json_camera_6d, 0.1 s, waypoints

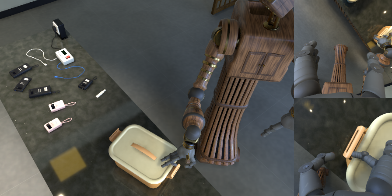R 180 369 1473, -20 85 49, -98 -16 -14, 39, tips 0 -28 129, 23 102 129, 0 28 131, -23 101 130. L 563 158 1136, -2 64 76, -99 -12 7, 126, tips 0 76 145, 23 -74 147, 0 -74 147, -23 -74 147. Camera 1502, 3 -65 -76
{"right": {"position": [0.180, 0.369, 1.473], "rotation": [0.038, 0.504, -0.863, -0.978, -0.158, -0.135], "gripper": 0.039, "thumb": [0.000, -0.028, 0.129], "index": [0.023, 0.102, 0.129], "middle": [0.000, 0.028, 0.131], "ring": [-0.023, 0.101, 0.130]}, "left": {"position": [0.563, 0.158, 1.136], "rotation": [-0.132, 0.756, -0.642, -0.991, -0.116, 0.066], "gripper": 0.126, "thumb": [0.000, 0.076, 0.145], "index": [0.023, -0.074, 0.147], "middle": [0.000, -0.074, 0.147], "ring": [-0.023, -0.074, 0.147]}}

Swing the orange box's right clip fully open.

{"right": {"position": [0.190, 0.378, 1.473], "rotation": [0.041, 0.507, -0.861, -0.977, -0.162, -0.141], "gripper": 0.045, "thumb": [0.000, -0.032, 0.129], "index": [0.023, 0.101, 0.130], "middle": [0.000, 0.033, 0.131], "ring": [-0.023, 0.103, 0.129]}, "left": {"position": [0.563, 0.158, 1.136], "rotation": [-0.131, 0.756, -0.641, -0.991, -0.116, 0.066], "gripper": 0.126, "thumb": [0.000, 0.076, 0.145], "index": [0.023, -0.074, 0.147], "middle": [0.000, -0.074, 0.147], "ring": [-0.023, -0.074, 0.147]}}
